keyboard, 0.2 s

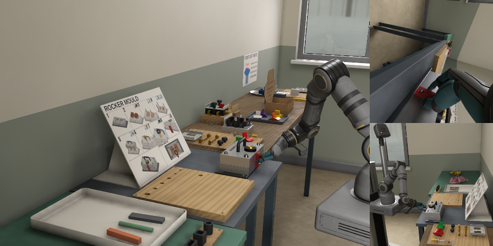R 289 534 1570, -75 56 35, -42 1 -91, 11, tips 14 22 104, 13 55 105, 6 38 53. Base. Camera 557, 1 25 97, 100 -2 0

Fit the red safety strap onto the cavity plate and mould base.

> x11 thumb 0 -1 0 index 0 2 0
